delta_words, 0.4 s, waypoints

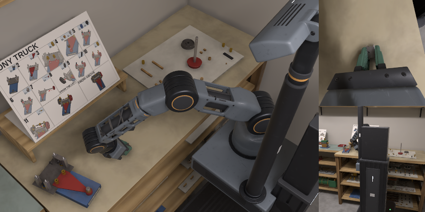R -129 1163 793, 45 81 38, 64 0 -77, 17. Base. Camera 1186, 0 76 65, 100 0 0

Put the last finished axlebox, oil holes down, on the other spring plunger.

R left 6 up 16 near 6 tipnear 10 ccw 4 close 17 B500500500
